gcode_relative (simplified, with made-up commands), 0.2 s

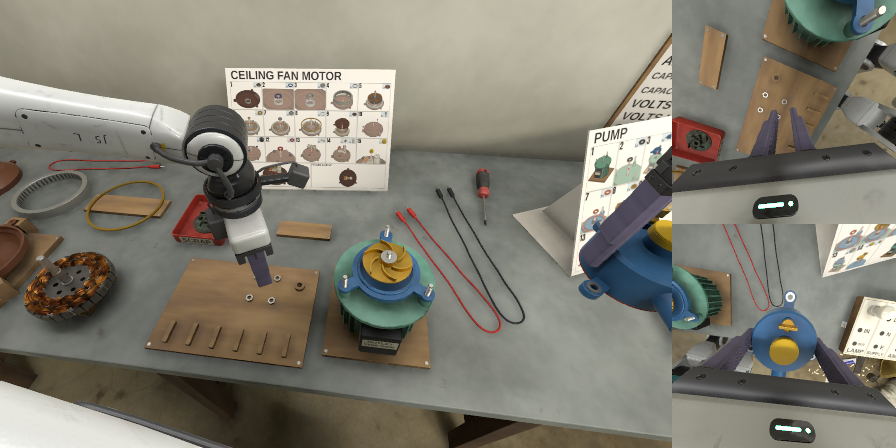R 451 -286 261, 0 0 -100, 15 -99 0, 108. L 393 221 115, 0 0 -100, -78 -62 0, 23. Base. Head 15 48. Camera 147 20 560, 65 18 -74, 26 -97 0

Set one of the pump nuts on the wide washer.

T1 G91 G1 X0.0 Y0.0 Z0.0 A0.0 B0.0 C0.0 S97.6
T2 G91 G1 X-0.5 Y-0.3 Z-39.1
